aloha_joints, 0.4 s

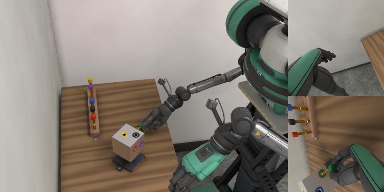R joints -26 9 4 106 35 -25 116, 426 -237 903, 86 51 -1, 25 -42 -87, 13, tips 16 32 124, 23 61 126, 6 57 125, -10 43 56, -22 42 51. L joints 60 66 -39 113 63 -88 40, 485 295 1241, 0 -1 -100, -100 -5 0, 96, tips 15 12 123, 21 -106 124, 4 -106 125, -13 -107 122, -28 -104 102. Torso joints 418. Base. Camera 819 812 2076, -26 -70 -67, -94 35 1
[1.046, 1.149, -0.676, 1.980, 1.099, -1.533, 0.690, 1.00, 0.015, 0.012, 0.123, 0.021, -0.106, 0.124, 0.004, -0.106, 0.125, -0.013, -0.107, 0.122, -0.028, -0.104, 0.102, -0.458, 0.161, 0.068, 1.854, 0.602, -0.429, 2.024, 0.13, 0.016, 0.032, 0.124, 0.023, 0.061, 0.126, 0.006, 0.057, 0.125, -0.010, 0.043, 0.056, -0.022, 0.042, 0.051, 0.418, 0.000, 0.000, 0.000]

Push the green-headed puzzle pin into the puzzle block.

[1.045, 1.149, -0.677, 1.978, 1.098, -1.531, 0.689, 1.00, 0.015, 0.012, 0.123, 0.021, -0.106, 0.124, 0.004, -0.106, 0.125, -0.013, -0.107, 0.122, -0.028, -0.104, 0.102, -0.339, 0.163, -0.011, 1.782, 0.430, -0.440, 2.196, 0.00, 0.019, 0.050, 0.118, 0.021, 0.048, 0.121, 0.006, 0.052, 0.122, -0.011, 0.043, 0.056, -0.022, 0.042, 0.050, 0.419, 0.000, 0.000, 0.000]
